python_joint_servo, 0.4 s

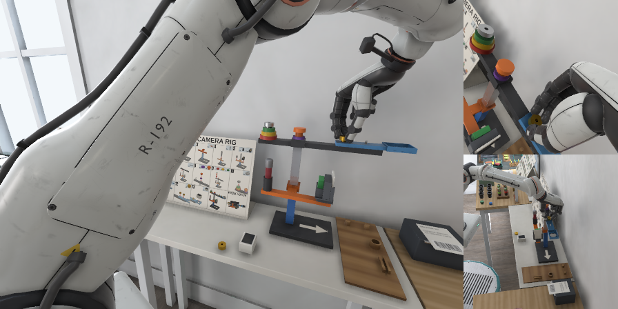R joints 19 32 58 8 93 -99, 728 -84 355, -2 3 -100, 66 75 1, 15, tips 24 48 177, 32 87 178, 8 80 177, -14 59 88, -31 57 79. Torso joints 472. Camera 74 -211 481, 72 62 -31, 65 -76 1
arm.servo_j([0.332, 0.564, 1.018, 0.148, 1.617, -1.731])
arm.gripper.move(0.015)
arm.move_thumb(0.024, 0.048, 0.177)
arm.move_index(0.032, 0.087, 0.178)
arm.move_middle(0.008, 0.080, 0.177)
arm.move_ring(-0.014, 0.059, 0.088)
arm.move_little(-0.031, 0.057, 0.079)
torso.move(0.472)

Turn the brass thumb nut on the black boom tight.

arm.servo_j([0.331, 0.563, 1.020, 0.148, 1.617, -1.730])
arm.gripper.move(0.011)
arm.move_thumb(0.032, 0.048, 0.176)
arm.move_index(0.027, 0.091, 0.177)
arm.move_middle(0.002, 0.078, 0.178)
arm.move_little(-0.030, 0.057, 0.079)
